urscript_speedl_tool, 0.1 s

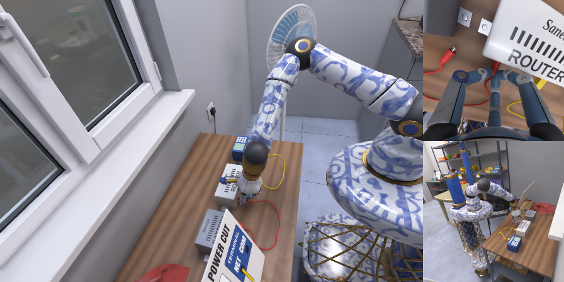R 6 731 492, -19 98 6, 45 3 89, 5, tips 0 -11 145, 4 10 144, -6 8 143. Base. Camera 771, -11 65 75, 99 16 0

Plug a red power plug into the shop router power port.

speedl(in_tool([0.022, -0.003, 0.002, 0.00, 0.00, 0.00]), a=5)
rq_move(191)
set_thumb([0.000, 0.000, 0.000])
set_index([0.000, 0.000, 0.000])
set_middle([0.000, 0.000, 0.000])
set_base([-0.003, 0.000, 0.01])
